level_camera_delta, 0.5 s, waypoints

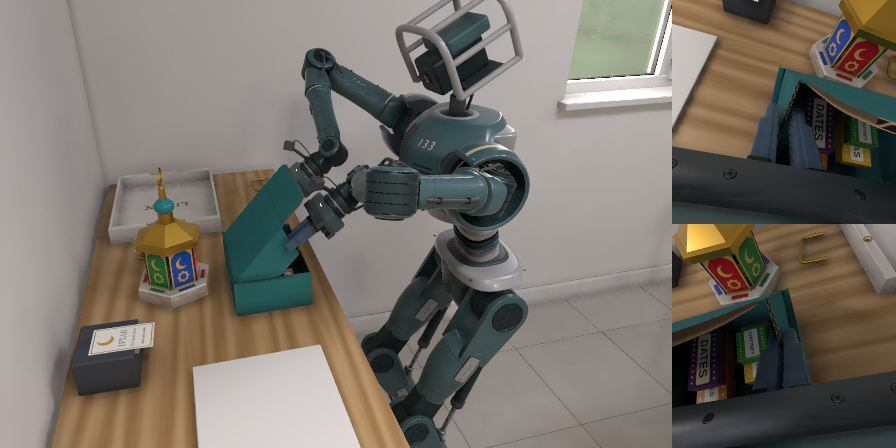R -166 598 1286, -77 60 -21, -23 3 97, 2. L -99 589 1063, -77 60 -22, -29 -2 96, 12. Base. Camera 754, 0 45 89, 100 0 0

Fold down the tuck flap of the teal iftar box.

R500501501500501499501 L532480504508499478524
